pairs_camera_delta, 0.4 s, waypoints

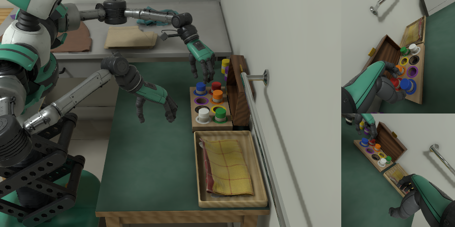R -46 9 1265, 2 82 57, 97 -16 20, 63, tips 15 8 124, 21 86 125, 4 86 125, -13 87 122, -27 89 109. L 114 -134 1583, 11 85 52, -60 -36 72, 45, tips 15 -17 124, 24 -77 125, 6 -77 125, -10 -40 66, -22 -39 59. Base. Camera 898, -2 -82 -58

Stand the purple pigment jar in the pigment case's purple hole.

R: position x=+0 y=+0 z=+0 grip=+1 thumb thumb_x=+0 thumb_y=+0 thumb_z=+0 index index_x=+0 index_y=+0 index_z=+0 middle middle_x=+0 middle_y=+0 middle_z=+0 ring ring_x=+0 ring_y=+1 ring_z=+0 little little_x=+0 little_y=+0 little_z=+0 | L: position x=+55 y=-73 z=+81 rotation rx=+14.6 ry=+17.7 rz=-12.8 grip=-1 thumb thumb_x=+0 thumb_y=+0 thumb_z=+0 index index_x=+0 index_y=+0 index_z=+0 middle middle_x=+0 middle_y=+0 middle_z=+0 ring ring_x=+0 ring_y=+0 ring_z=+0 little little_x=+0 little_y=+0 little_z=+0 | base forward=+0 left=+0 turn_left=+0.0
